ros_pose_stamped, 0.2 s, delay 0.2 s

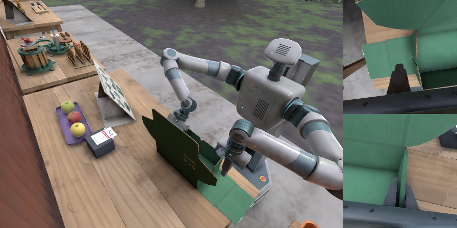R 658 -139 31, 65 11 -75, 15 -99 -1, 14. L 567 201 126, 1 0 -100, 14 -99 1, 0. Base. Camera 1055 444 868, -45 -61 -66, -83 56 5
right_pose: {position: {x: 0.6584, y: -0.1389, z: 0.0312}, orientation: {x: -0.933, y: -0.068, z: -0.352, w: 0.032}}
right_gripper: {position: 0.0138}
left_pose: {position: {x: 0.5672, y: 0.2013, z: 0.1258}, orientation: {x: 0.998, y: 0.069, z: 0.006, w: 0.002}}
left_gripper: {position: 0.0000}
base: {forward: 0.0000, left: 0.0000, turn_left: 0.000}

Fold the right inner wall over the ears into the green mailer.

right_pose: {position: {x: 0.6671, y: -0.1406, z: 0.0110}, orientation: {x: -0.922, y: -0.066, z: -0.380, w: 0.029}}
right_gripper: {position: 0.0131}
left_pose: {position: {x: 0.5514, y: 0.3293, z: 0.0858}, orientation: {x: 0.998, y: 0.069, z: 0.004, w: 0.001}}
base: {forward: 0.0000, left: -0.0001, turn_left: 0.000}
